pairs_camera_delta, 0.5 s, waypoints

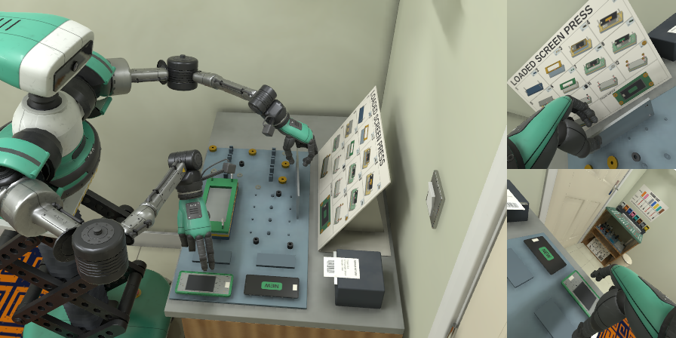R -119 192 1268, 3 75 66, 20 65 -74, 96, tips 15 -11 123, 24 104 125, 7 105 125, -10 40 66, -22 39 59. L 130 -25 1484, 1 75 66, -100 -2 5, 23, tips 15 -28 125, 24 -66 126, 6 -66 126, -10 -40 66, -22 -39 60. Base. Camera 1080, -2 -75 -66

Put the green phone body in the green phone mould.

R: position x=-3 y=+67 z=-1 rotation rx=+0.2 ry=+12.5 rz=+11.6 thumb thumb_x=+0 thumb_y=+0 thumb_z=+0 index index_x=+0 index_y=-1 index_z=+0 middle middle_x=+0 middle_y=+0 middle_z=+0 ring ring_x=+0 ring_y=+0 ring_z=+0 little little_x=+0 little_y=+0 little_z=+0 | L: position x=+0 y=+1 z=+0 grip=-1 thumb thumb_x=+0 thumb_y=+0 thumb_z=+0 index index_x=+0 index_y=+1 index_z=+0 middle middle_x=+0 middle_y=+0 middle_z=+0 ring ring_x=+0 ring_y=+0 ring_z=-1 little little_x=+0 little_y=+0 little_z=+0
